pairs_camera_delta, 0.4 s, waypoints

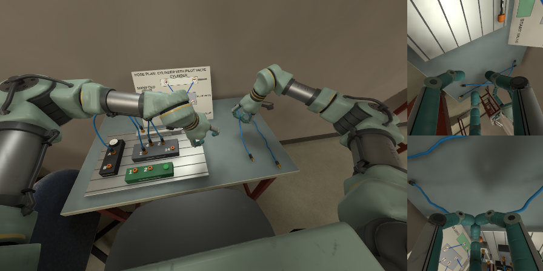R 182 -87 680, -21 48 85, -58 64 -50, 4, tips 0 -9 133, 9 3 133, -9 6 134. L 9 -5 532, 32 25 91, -44 -82 37, 44, tips 0 30 147, 26 -15 147, -26 -15 146. Base. Head -10 48. Camera 573, 0 -67 -75

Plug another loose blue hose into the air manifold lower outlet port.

R: position x=-34 y=-23 z=-38 rotation rx=+3.0 ry=+1.8 rz=+9.8 grip=-4 thumb thumb_x=+0 thumb_y=+4 thumb_z=-3 index index_x=-5 index_y=-2 index_z=-3 middle middle_x=+7 middle_y=-5 middle_z=-4 | L: position x=+23 y=+17 z=+16 rotation rx=-2.3 ry=-1.9 rz=+0.5 grip=-1 thumb thumb_x=+0 thumb_y=+0 thumb_z=+0 index index_x=-1 index_y=+0 index_z=+0 middle middle_x=+0 middle_y=+0 middle_z=+0 | base forward=+0 left=+0 turn_left=+0.0
